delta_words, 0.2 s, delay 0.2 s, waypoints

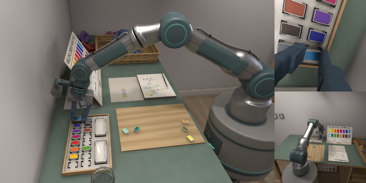R -259 631 731, -24 97 -4, -96 -24 -14, 28. Base. Camera 671, 2 55 84, 100 -4 0

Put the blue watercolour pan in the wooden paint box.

R left 1 down 4 near 1 tipaway 0 close 3 B500500500
